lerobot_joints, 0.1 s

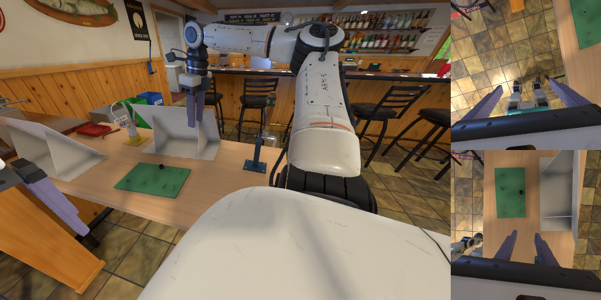R joints -7 120 11 85 120 -86 -3, 425 -519 1164, 15 2 -99, 6 -100 -1, 48. L joints 118 8 -88 90 118 -96 84, 372 -32 1157, 0 0 -100, 0 -100 0, 128. Torso joints 407. Base. Head -66 34. Camera 106 -81 1394, 34 -75 -57, -91 -41 0
{"right_j1.pos": -7.0, "right_j2.pos": 119.7, "right_j3.pos": 10.7, "right_j4.pos": 84.6, "right_j5.pos": 120.0, "right_j6.pos": -86.4, "right_j7.pos": -2.8, "right_grip.pos": 37, "left_j1.pos": 117.8, "left_j2.pos": 7.6, "left_j3.pos": -87.6, "left_j4.pos": 89.8, "left_j5.pos": 117.6, "left_j6.pos": -95.7, "left_j7.pos": 84.3, "left_grip.pos": 100, "t1.pos": 407.1, "forward.pos": 0.0, "left.pos": 0.0, "turn_left.pos": 0.0, "pan.pos": -65.9, "tilt.pos": 34.5}

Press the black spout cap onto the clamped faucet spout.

{"right_j1.pos": -3.8, "right_j2.pos": 112.8, "right_j3.pos": 8.3, "right_j4.pos": 92.1, "right_j5.pos": 113.4, "right_j6.pos": -75.0, "right_j7.pos": 0.8, "right_grip.pos": 37, "left_j1.pos": 117.7, "left_j2.pos": 7.5, "left_j3.pos": -87.6, "left_j4.pos": 89.7, "left_j5.pos": 117.6, "left_j6.pos": -95.7, "left_j7.pos": 84.2, "left_grip.pos": 100, "t1.pos": 407.1, "forward.pos": 0.0, "left.pos": 0.0, "turn_left.pos": 0.0, "pan.pos": -65.8, "tilt.pos": 34.4}
